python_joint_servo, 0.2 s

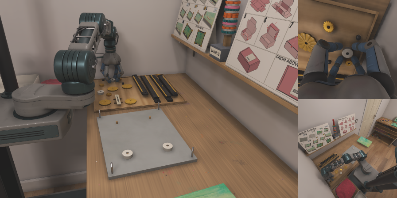R joints 14 -86 60 54 0 66 18, 378 456 25, 0 0 -100, 57 82 0, 43, tips 0 -31 157, 31 0 157, 0 31 157, -31 0 157. Torso joints 556. Base. Camera 280 -845 520, 21 87 -44, 97 -24 1
arm.servo_j([0.247, -1.510, 1.041, 0.944, -0.003, 1.157, 0.306])
arm.gripper.move(0.043)
arm.move_thumb(0.000, -0.031, 0.157)
arm.move_index(0.031, 0.000, 0.157)
arm.move_middle(0.000, 0.031, 0.157)
arm.move_ring(-0.031, 0.000, 0.157)
torso.move(0.556)
base.move(0.000, 0.000, 0.000)

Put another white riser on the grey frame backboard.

arm.servo_j([0.246, -1.509, 1.042, 0.944, -0.003, 1.157, 0.306])
arm.gripper.move(0.035)
arm.move_thumb(0.000, -0.027, 0.157)
arm.move_index(0.027, 0.000, 0.157)
arm.move_middle(0.000, 0.027, 0.157)
arm.move_ring(-0.027, 0.000, 0.157)
